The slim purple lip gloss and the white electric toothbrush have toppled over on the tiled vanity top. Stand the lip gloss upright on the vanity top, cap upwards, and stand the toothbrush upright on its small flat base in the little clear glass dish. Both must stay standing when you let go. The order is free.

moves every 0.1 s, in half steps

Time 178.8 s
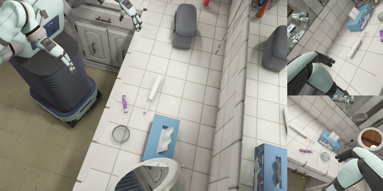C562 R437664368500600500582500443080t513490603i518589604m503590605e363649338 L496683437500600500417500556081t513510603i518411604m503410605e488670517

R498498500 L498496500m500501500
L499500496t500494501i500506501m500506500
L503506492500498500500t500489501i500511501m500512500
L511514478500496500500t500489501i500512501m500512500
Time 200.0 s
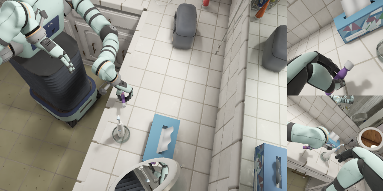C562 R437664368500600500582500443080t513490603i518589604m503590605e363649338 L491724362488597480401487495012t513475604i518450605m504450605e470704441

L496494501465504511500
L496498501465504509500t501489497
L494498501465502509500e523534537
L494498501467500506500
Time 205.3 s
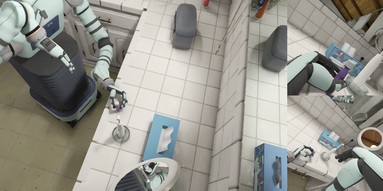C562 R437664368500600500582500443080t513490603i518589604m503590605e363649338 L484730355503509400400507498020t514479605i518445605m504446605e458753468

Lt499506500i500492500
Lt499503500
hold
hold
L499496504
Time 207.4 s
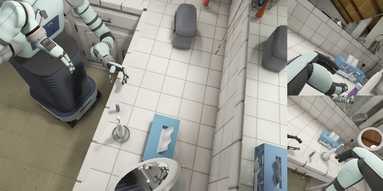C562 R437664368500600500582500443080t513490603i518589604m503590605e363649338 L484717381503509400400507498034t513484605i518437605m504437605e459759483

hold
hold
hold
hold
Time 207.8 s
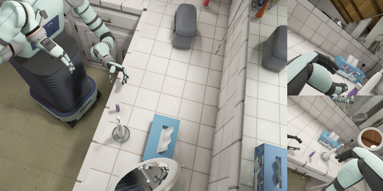C562 R437664368500600500582500443080t513490603i518589604m503590605e363649338 L484717381503509400400506498034t513484605i518437605m504437605e459759483

done
